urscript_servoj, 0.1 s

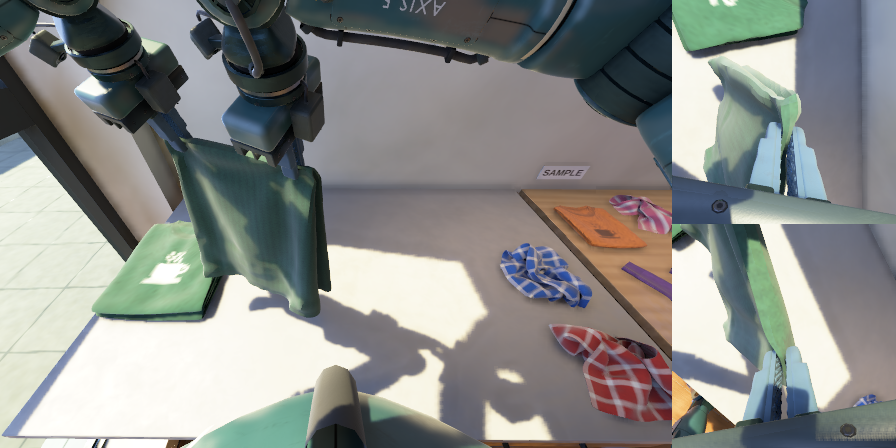R joints 115 5 -83 93 -88 97 22, 427 58 1232, 40 -1 -92, 84 -41 37, 7. L joints 102 51 -72 102 86 -99 -65, 507 245 1234, 40 -2 -92, 84 -40 37, 7. Torso joints 467. Base. Head 0 41. Camera 114 0 1403, 75 0 -66, 0 -100 0
servoj([2.0123, 0.0920, -1.4534, 1.6213, -1.5359, 1.6965, 0.3825]) # right
rq_move(240) # right
servoj([1.7838, 0.8948, -1.2537, 1.7742, 1.4966, -1.7360, -1.1274]) # left
rq_move(238) # left
set_torso([0.467])
set_base([0.000, 0.000, 0.0000])
set_head([-0.0008, 0.7218])

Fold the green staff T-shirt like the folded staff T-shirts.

servoj([2.0038, 0.0989, -1.4802, 1.5684, -1.5987, 1.6642, 0.2053]) # right
rq_move(245) # right
servoj([1.7732, 0.8997, -1.2504, 1.7782, 1.4497, -1.7012, -1.0278]) # left
rq_move(243) # left
set_base([0.000, 0.000, 0.0001])
set_head([-0.0008, 0.7229])
